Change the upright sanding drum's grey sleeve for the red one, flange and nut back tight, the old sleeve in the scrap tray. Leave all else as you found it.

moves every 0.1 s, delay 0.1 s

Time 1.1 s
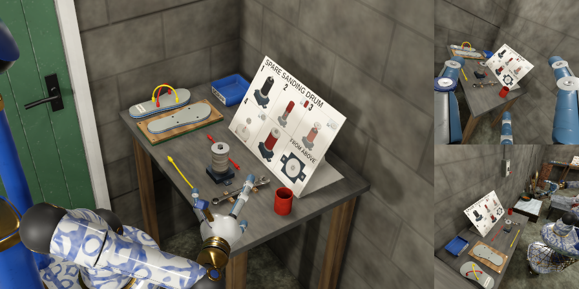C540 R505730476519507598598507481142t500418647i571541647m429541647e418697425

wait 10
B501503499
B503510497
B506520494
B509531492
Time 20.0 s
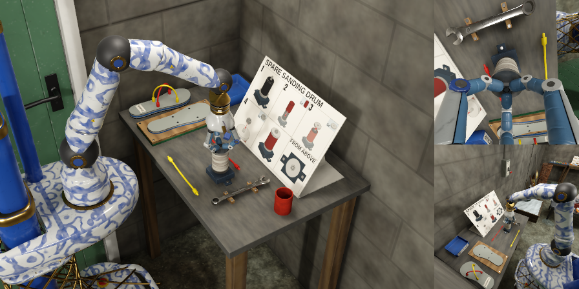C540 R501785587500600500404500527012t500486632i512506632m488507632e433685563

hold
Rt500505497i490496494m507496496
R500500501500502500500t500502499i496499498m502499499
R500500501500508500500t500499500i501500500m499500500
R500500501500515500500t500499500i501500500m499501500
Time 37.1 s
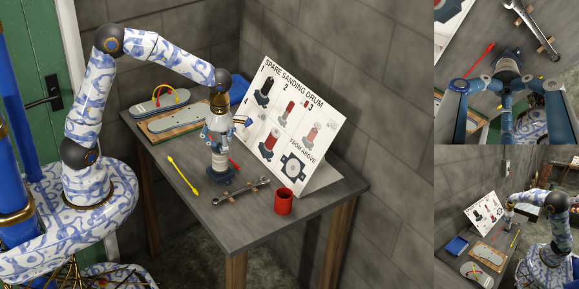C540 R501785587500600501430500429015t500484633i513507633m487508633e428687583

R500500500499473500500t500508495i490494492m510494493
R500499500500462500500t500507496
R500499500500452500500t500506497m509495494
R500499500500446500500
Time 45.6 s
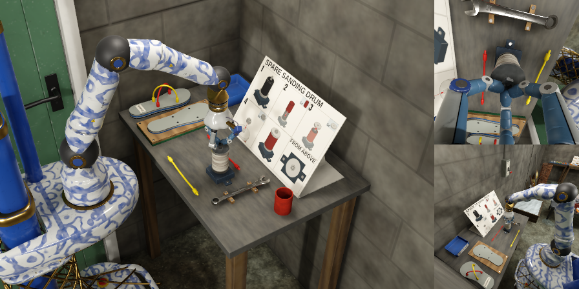C540 R500784589500600499402500481002t500487631i503509629m495501628e433685562

Rt500499500i504501500m496500500
Rt500498500i504501500m495501500
Rt500498499i504501500
Rt500497499m497502500
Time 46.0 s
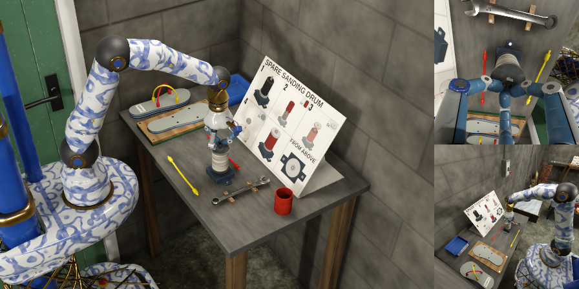C540 R500784589500600499402500481007t500485631i506511629m492501627e433685562

Rt500492501i511502502m491506502
Rt500491502i512503503m491507504
Rt500491502i512502504m492506504
Rt500499500i506499502m496504503
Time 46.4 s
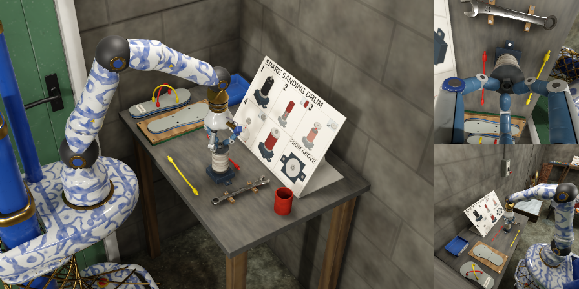C540 R500785589500600499402500482023t500478632i515513630m484506629e433685562

R501499499500501500500t500503500i502498501
R503499496501502500500i499498500
R504499494501506500500m500501501
R503499496500511500500
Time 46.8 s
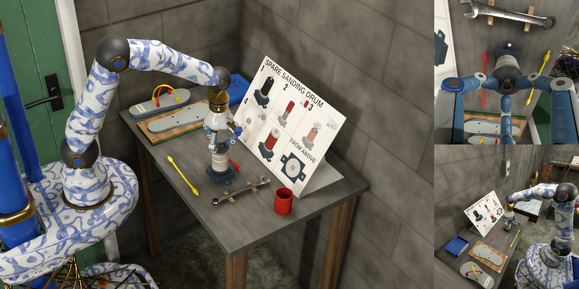C540 R500784588500600500401500483029t500478633i520512632m481510632e433685562

R501499499500519500500
R500500501500530500500
R500500500500542500500
R500500500500550500500
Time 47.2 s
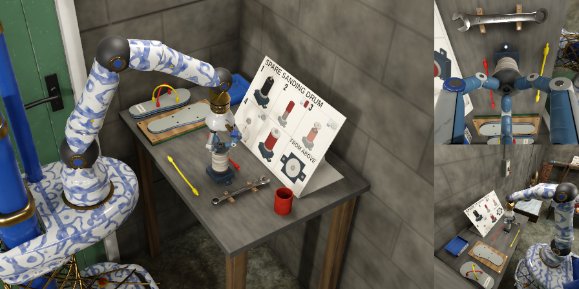C540 R501784587500600500401500511028t500478633i519511632m481511633e433685563

R500500500501555500500
R500501500501556500500
R500500500500557500500
R500500500500556500500
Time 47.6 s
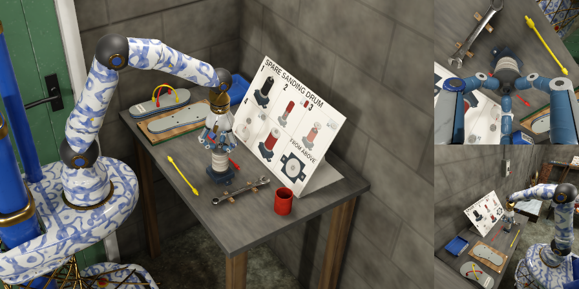C540 R501784587500600500436500577028t500478633i519511632m481511633e432684565

R500500500500556500500
R500500500500557500500
R500500500500557500500
R500500500501557500500
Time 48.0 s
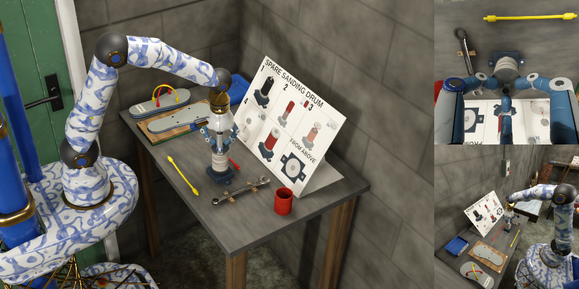C540 R501785587500600500513500599028t500478633i519511632m481511633e431684567

R500501500501549500500
R500500500500534500500
R500500499500519500500
hold
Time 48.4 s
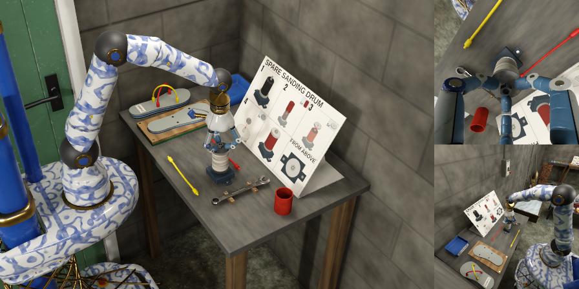C540 R501785587500600500573500568028t500478633i519511632m481511633e431685570

R500500500
R500500501500500500500
hold
hold
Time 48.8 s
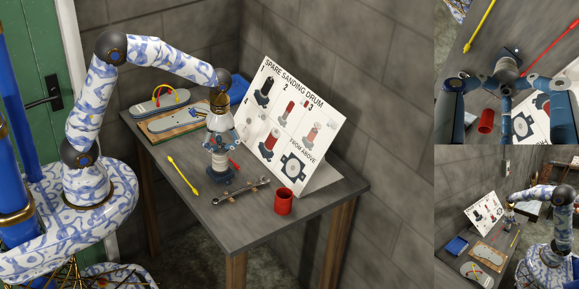C540 R501785587500600500578500563028t500478633i519511632m481511633e431685570

R500499499500507500500
R500499499500516500500
R500500500500524500500
R500500500500527500500
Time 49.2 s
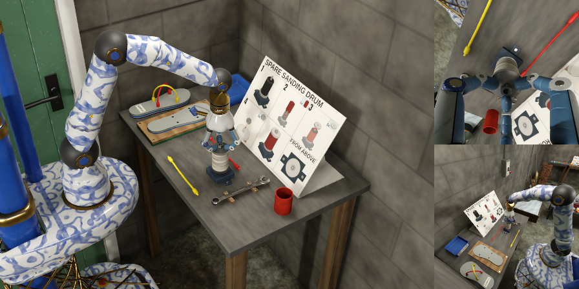C540 R501785587500600500584500554028t500478633i519511632m481511633e431685570

R500500500500523500500
R500500500500516500500t500502500i498499500m503499500
R500500500500509500500t500504500i496498500m505498500
Rt500504500i496497500
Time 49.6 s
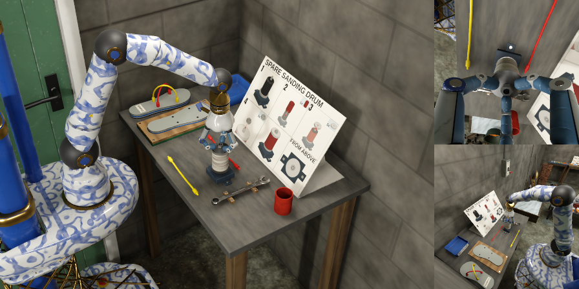C540 R501785587500600500597500525027t500479633i519511632m481511633e430685571

Rt500504500i496497500m505497500
Rt500504500i496497500m504497500
Rt500504500i496498500m504497500
Rt500504500i496498500m500500499
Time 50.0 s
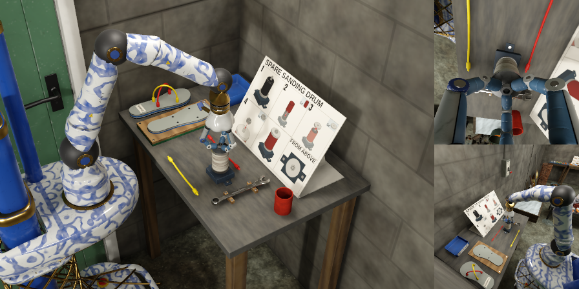C540 R501785587500600500598500522016t500484633i514508632m487508633e430685571

R499500500500501500500t500500499i498499499m503499498
Rt500503497i495497496m507496495
R500500500t500504496i493495494m509494494
hold
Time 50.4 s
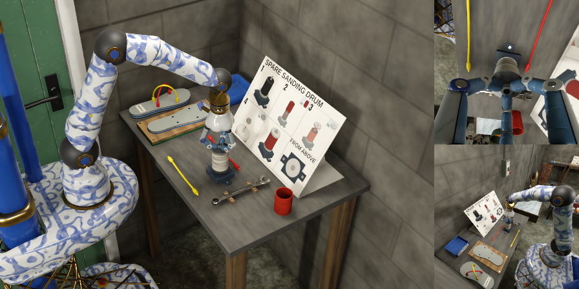C540 R501785587500600500598500521014t500485632i512508633m487508633e430685571

Ri494496496
R500500500500499500500i494497496m508496495
R500500500500498500500
R499500500500493500500
